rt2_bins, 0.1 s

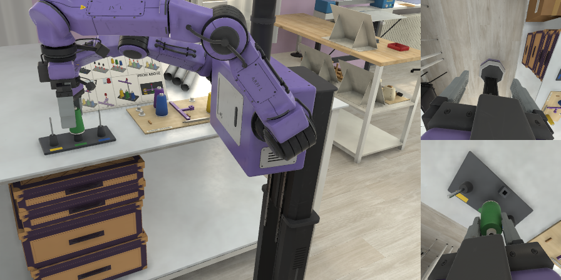R 547 -501 998, -1 0 -100, -49 -87 0, 45. L 555 114 1288, 0 0 -100, 0 -100 0, 94. Base. Camera 532 1013 1689, -29 -83 -48, -95 31 4

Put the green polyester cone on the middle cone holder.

0 128 128 122 128 128 128 161 128 128 128 128 128 128 0 128 128 128
